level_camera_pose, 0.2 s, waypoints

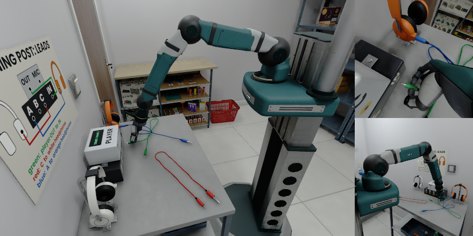R -252 575 717, -24 76 -60, -22 56 80, 5, tips 17 27 107, 21 49 107, 6 45 62. Base. Camera 594, -2 51 86, 100 4 0
R437644429476576440478556580005t500500500i500500500m500500500 B500500500

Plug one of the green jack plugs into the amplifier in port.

R437644430476576440478556580000t500504498i500494496
